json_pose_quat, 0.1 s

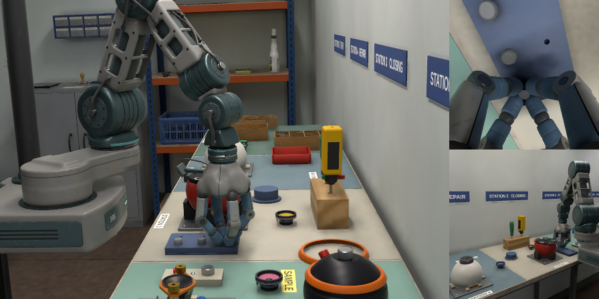R 401 17 34, 0 0 -100, 91 41 0, 12, tips 0 -16 157, 16 0 157, 0 16 157, -15 0 157. Base. Camera 505 -1195 467, -8 98 -20, 100 7 -4
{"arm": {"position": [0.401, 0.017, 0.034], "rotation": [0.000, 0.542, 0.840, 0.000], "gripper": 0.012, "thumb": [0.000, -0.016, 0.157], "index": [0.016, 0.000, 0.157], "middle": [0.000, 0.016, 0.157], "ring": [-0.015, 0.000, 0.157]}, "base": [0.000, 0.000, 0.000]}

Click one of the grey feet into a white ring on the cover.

{"arm": {"position": [0.401, 0.017, 0.040], "gripper": 0.000, "thumb": [0.000, -0.009, 0.154], "index": [0.004, 0.000, 0.151], "middle": [0.000, 0.004, 0.151], "ring": [-0.004, 0.000, 0.152]}}
